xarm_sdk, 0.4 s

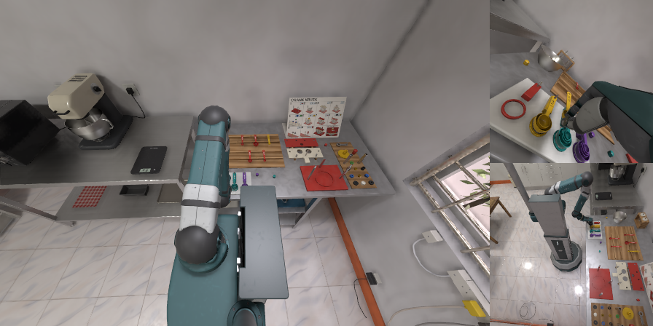R 44 -380 87, -4 -31 -95, -6 -95 31, 0, tips 16 39 124, 17 50 125, 6 43 65. Base. Head -90 53. Camera -59 99 922, 0 -60 -80, -100 0 0
arm.set_servo_cartesian([43.8, -380.1, 87.4, 162.0, 1.2, -3.9])
arm.set_gripper_position(0)
arm.move_thumb(15.7, 39.5, 124.2)
arm.move_index(16.8, 50.2, 125.2)
arm.move_middle(6.5, 43.4, 65.5)
base.move(0.0, 0.0, 0.0)
head.move(-90.1, 53.0)

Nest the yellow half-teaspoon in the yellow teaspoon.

arm.set_servo_cartesian([43.4, -380.2, 87.4, 162.0, 1.2, -3.9])
arm.move_thumb(18.1, 51.9, 119.9)
arm.move_index(18.7, 38.6, 121.0)
arm.move_middle(6.5, 43.5, 65.4)
base.move(12.3, 0.0, 0.0)
